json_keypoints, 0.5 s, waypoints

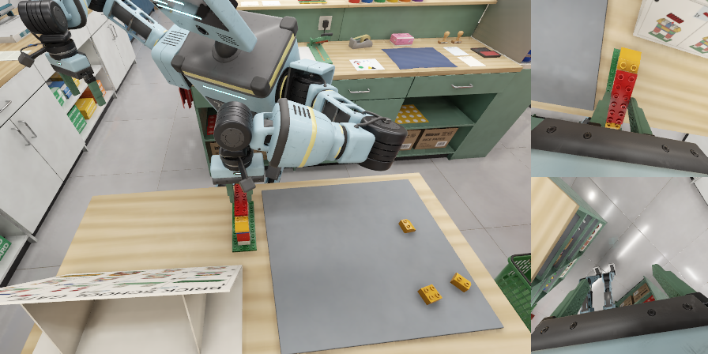R 432 -314 220, 0 0 -100, 0 -100 0, 110. L 473 251 128, 1 0 -100, 56 -83 1, 31. Base. Camera 789 494 625, -60 -33 -73, -49 87 0
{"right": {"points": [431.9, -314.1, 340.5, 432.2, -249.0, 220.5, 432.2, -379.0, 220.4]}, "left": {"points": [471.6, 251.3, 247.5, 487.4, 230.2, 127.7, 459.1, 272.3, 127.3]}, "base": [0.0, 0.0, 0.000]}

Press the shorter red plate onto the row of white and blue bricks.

{"right": {"points": [434.2, -313.4, 340.1, 434.3, -248.4, 220.1, 434.2, -378.4, 220.1]}, "left": {"points": [472.8, 251.4, 245.9, 491.6, 224.6, 125.8, 454.7, 279.4, 126.0]}, "base": [0.1, -0.1, 0.000]}
